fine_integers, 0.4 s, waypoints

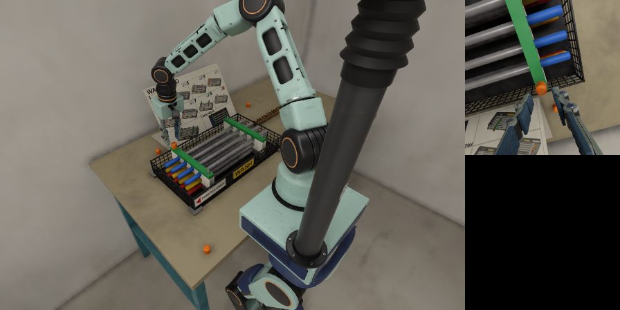R 569 62 155, 14 0 -99, 2 100 0, 38. Base. Camera -178 450 752, 55 -52 -65, -70 -71 -1
56858,6173,15519,277,30034,0,3796,0,0,0

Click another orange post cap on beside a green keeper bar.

64934,7119,17323,3472,30434,-17,4424,4,1,0
